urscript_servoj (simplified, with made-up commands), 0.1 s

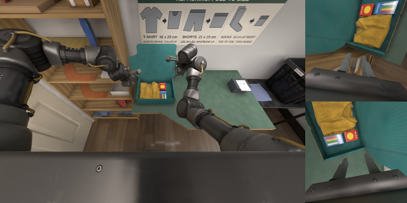R joints 45 -14 18 78 -55 -109 -47, 676 -162 211, 33 8 -94, 94 0 33, 50. L joints 94 26 -110 105 -54 -32 70, 616 138 210, 56 -14 -82, -83 0 -56, 31. Torso joints 833. Base. Head 0 57. Camera 120 0 715, 54 0 -84, 0 -100 0
right: servoj([0.7895, -0.2383, 0.3077, 1.3616, -0.9527, -1.8959, -0.8275])
right: rq_move(139)
left: servoj([1.6346, 0.4474, -1.9201, 1.8253, -0.9481, -0.5664, 1.2303])
left: rq_move(183)
set_torso([0.833])
set_base([0.000, 0.000, 0.0000])
set_head([0.0002, 1.0017])

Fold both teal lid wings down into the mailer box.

right: servoj([0.8212, -0.2670, 0.3890, 1.4211, -0.9581, -1.9246, -0.8997])
right: rq_move(146)
